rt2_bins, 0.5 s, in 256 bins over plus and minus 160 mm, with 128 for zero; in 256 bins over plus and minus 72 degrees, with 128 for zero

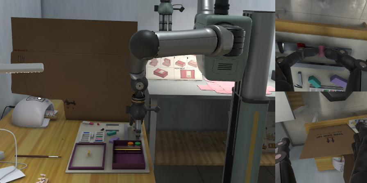R 279 -251 433, 0 0 -100, 0 100 0, 126, tips 0 -75 145, 23 74 147, 0 74 147, -23 74 147. L 397 130 13, 0 -4 -100, -9 100 -4, 12, tips 0 15 128, 23 -103 129, 0 -14 130, -23 -99 133. Base. Camera 385 1426 565, 1 -96 -27, -100 -2 3

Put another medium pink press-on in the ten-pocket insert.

0 128 128 128 128 128 128 0 128 128 128 128 128 128 128 128 128 128 128 128 128 128 128 128 128 128 251 128 124 128 128 128 128 128 133 128 128 128 128 128 128 128
